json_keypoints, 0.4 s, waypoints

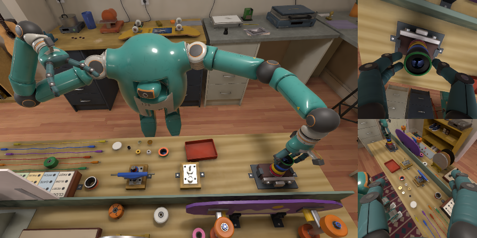R 278 -239 1214, 61 59 -53, 74 -67 10, 126, tips 0 -75 146, 12 74 147, -12 74 147. L 544 497 942, -1 1 -100, 9 -100 -1, 57, tips 0 38 145, 12 -37 146, -12 -36 146. Base. Camera 808 72 1543, -67 5 -74, 12 99 -4
{"right": {"points": [204.5, -309.8, 1278.0, 223.8, -190.4, 1206.4, 331.4, -288.1, 1221.7], "thumb": [0.0, -74.9, 145.6], "index": [11.5, 73.6, 146.7], "middle": [-11.5, 73.6, 146.7]}, "left": {"points": [545.1, 496.5, 1062.1, 547.3, 458.7, 941.9, 540.6, 535.7, 942.4], "thumb": [0.0, 38.0, 145.3], "index": [11.5, -36.8, 146.1], "middle": [-11.5, -36.2, 146.1]}, "base": [0.0, 0.0, 0.000]}

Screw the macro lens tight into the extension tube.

{"right": {"points": [204.6, -309.7, 1277.8, 223.9, -190.3, 1206.3, 331.4, -288.0, 1221.5]}, "left": {"points": [544.3, 496.4, 1062.1, 574.3, 473.4, 941.7, 512.0, 520.4, 942.5], "thumb": [0.0, 37.4, 145.3], "index": [11.5, -37.4, 146.1], "middle": [-11.5, -36.0, 146.2]}}
